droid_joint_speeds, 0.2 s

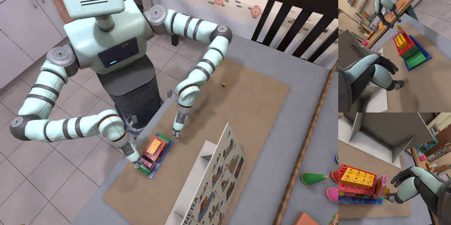R joints 93 62 -67 108 87 -92 99, 597 -148 131, -1 2 -100, 100 -2 -1, 28, tips 12 18 105, 18 59 105, 3 59 105. L joints 96 57 -76 104 92 -58 41, 569 56 93, 0 0 -100, -67 74 -1, 28, tips 13 -19 104, 17 -60 105, 4 -60 105. Torso joints 146. Base. Camera 802 -76 819, -41 17 -90, 50 86 -6

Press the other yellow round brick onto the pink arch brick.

[0.02, 0.01, 0.00, 0.02, 0.03, -0.02, 0.01, 0.64, 0.000, 0.000, 0.000, 0.000, 0.000, 0.000, 0.005, 0.001, 0.000, 0.00, 0.00, 0.00, 0.00, 0.00, 0.00, 0.00, 0.65, 0.000, 0.000, 0.000, 0.000, 0.000, 0.000, 0.000, 0.000, 0.000, 0.000, 0.000, 0.000, 0.00]
